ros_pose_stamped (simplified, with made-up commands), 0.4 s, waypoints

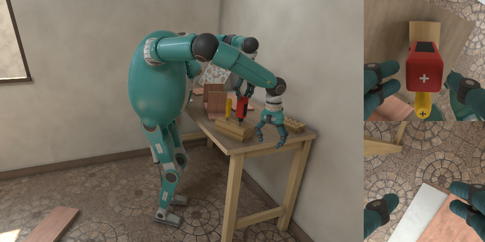R 548 -354 872, 7 5 -100, 88 -47 4, 55, tips 0 -37 145, 12 35 147, -12 36 147. L 428 -134 992, -1 -1 -100, -61 -79 1, 51, tips 0 33 145, 12 -35 147, -12 -34 146. Base. Camera 391 -1229 1325, -22 89 -41, 97 24 1
right_pose: {position: {x: 0.5482, y: -0.3537, z: 0.8721}, orientation: {x: -0.856, y: -0.516, z: -0.044, w: 0.001}}
right_gripper: {position: 0.0552}
right_thumb: {thumb_x: 0.0000, thumb_y: -0.0367, thumb_z: 0.1452}
right_index: {index_x: 0.0115, index_y: 0.0354, index_z: 0.1466}
right_middle: {middle_x: -0.0115, middle_y: 0.0357, middle_z: 0.1465}
left_pose: {position: {x: 0.4283, y: -0.1339, z: 0.9925}, orientation: {x: 0.946, y: -0.323, z: -0.004, w: 0.006}}
left_gripper: {position: 0.0506}
left_thumb: {thumb_x: 0.0000, thumb_y: 0.0334, thumb_z: 0.1449}
left_index: {index_x: 0.0115, index_y: -0.0347, index_z: 0.1465}
left_middle: {middle_x: -0.0115, middle_y: -0.0341, middle_z: 0.1462}
base: {forward: 0.0000, left: 0.0000, turn_left: 0.000}

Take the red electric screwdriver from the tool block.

right_pose: {position: {x: 0.5482, y: -0.3538, z: 0.8726}, orientation: {x: -0.856, y: -0.516, z: -0.044, w: 0.001}}
right_gripper: {position: 0.0553}
right_thumb: {thumb_x: 0.0000, thumb_y: -0.0367, thumb_z: 0.1451}
right_index: {index_x: 0.0115, index_y: 0.0357, index_z: 0.1467}
right_middle: {middle_x: -0.0115, middle_y: 0.0356, middle_z: 0.1465}
left_pose: {position: {x: 0.4272, y: -0.1342, z: 0.9057}, orientation: {x: 0.946, y: -0.323, z: -0.003, w: 0.005}}
left_gripper: {position: 0.0541}
left_thumb: {thumb_x: 0.0000, thumb_y: 0.0364, thumb_z: 0.1449}
left_index: {index_x: 0.0115, index_y: -0.0356, index_z: 0.1465}
left_middle: {middle_x: -0.0115, middle_y: -0.0351, middle_z: 0.1462}
